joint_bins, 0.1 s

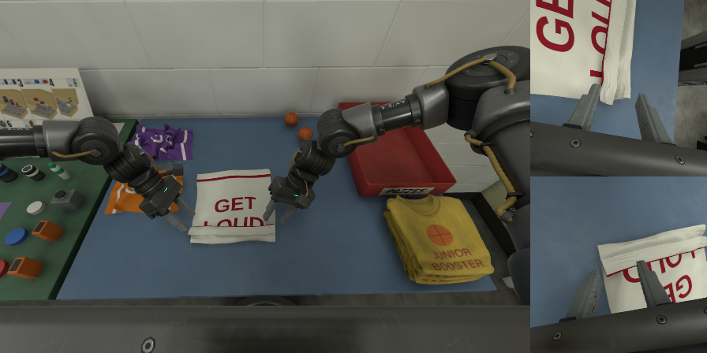R joints 92 18 -121 108 -36 16 -6, 383 -29 866, -35 42 -83, 0 89 45, 45. L joints 88 50 -115 113 -48 21 -116, 377 220 866, -33 -50 -80, -94 7 34, 46. Torso joints 743. Base. Head 0 54. Camera 123 1 1429, 58 0 -81, 0 -100 0

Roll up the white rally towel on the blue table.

126 135 123 136 143 116 93 112 123 137 129 133 138 124 121 113 127 128 128 128 128 128
